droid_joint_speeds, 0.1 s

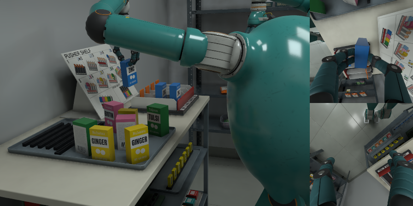R joints 113 83 -53 131 125 -103 -9, 310 -206 247, 0 -1 -100, 0 100 -1, 126, tips 0 -75 146, 12 74 147, -12 74 147. L joints 106 79 -62 93 -73 100 67, 507 287 226, 4 -11 -99, 91 42 -1, 25, tips 0 21 145, 12 -20 147, -12 -21 147. Torso joints 440. Base. Camera -626 830 400, 83 -48 -27, -51 -86 -4

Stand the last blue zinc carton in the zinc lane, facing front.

[0.03, 0.00, 0.01, -0.01, 0.02, -0.02, 0.01, 0.00, 0.000, 0.000, 0.000, 0.000, 0.000, 0.000, 0.000, 0.000, 0.000, 0.31, -0.48, -0.27, -0.08, -0.02, -0.25, 1.05, 0.92, 0.000, 0.000, 0.000, 0.000, 0.000, 0.000, 0.000, 0.000, 0.000, -0.005, 0.000, 0.000, 0.00]
